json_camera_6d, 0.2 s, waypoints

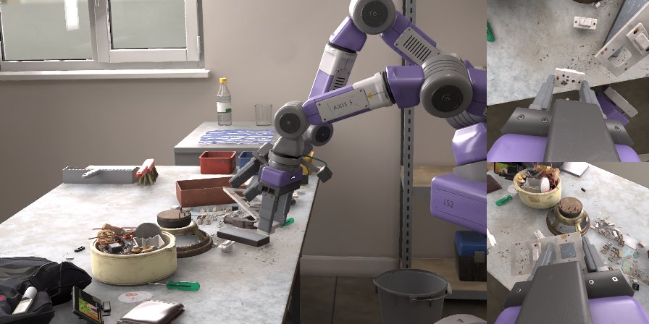R -2 61 1804, -76 63 -17, -50 -40 77, 54. L 61 126 1631, -17 94 28, 52 -15 84, 50. Camera 572, -3 -98 -22
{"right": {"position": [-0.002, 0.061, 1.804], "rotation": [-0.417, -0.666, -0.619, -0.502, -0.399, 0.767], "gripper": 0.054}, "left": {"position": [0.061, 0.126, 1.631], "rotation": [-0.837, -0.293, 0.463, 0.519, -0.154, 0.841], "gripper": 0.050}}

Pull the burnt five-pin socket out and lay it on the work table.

{"right": {"position": [-0.002, 0.061, 1.804], "rotation": [-0.417, -0.666, -0.618, -0.502, -0.399, 0.768], "gripper": 0.040}, "left": {"position": [0.062, 0.156, 1.629], "rotation": [-0.854, -0.278, 0.441, 0.494, -0.165, 0.854], "gripper": 0.036}}
